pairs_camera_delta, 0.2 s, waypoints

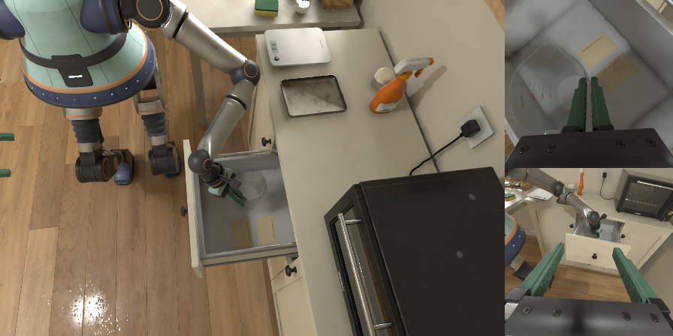R -523 -29 694, 89 -2 45, 24 86 -45, 80. L -33 105 1038, 46 53 71, -43 84 -35, 6. Camera 1104, 7 -42 -90

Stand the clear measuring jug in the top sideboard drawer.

R: position x=+0 y=+0 z=+0 | L: position x=+0 y=+0 z=+0 rotation rx=+0.0 ry=+0.1 rz=+0.0 grip=+29
